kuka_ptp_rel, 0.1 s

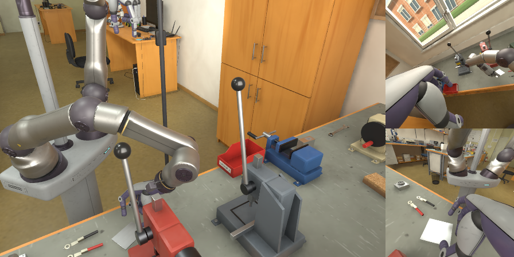R joints -6 59 63 -16 103 -130, 486 -284 41, -12 -42 -90, -91 40 -6, 35, tips 17 12 127, 26 90 129, 5 37 99, -11 31 88. L joints -66 5 77 -37 90 44, 315 61 510, 0 0 -100, -98 22 0, 42, tips 17 -7 137, 26 -95 138, 6 -36 98, -11 -31 88. Camera 823 -764 677, -27 82 -50, 95 32 1

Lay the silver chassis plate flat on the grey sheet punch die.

R: PTP_REL {A1 0.45, A2 0.01, A3 1.12, A4 -0.26, A5 -1.19, A6 -0.03}
R: GRIP(34.5)
L: GRIP(42.4)
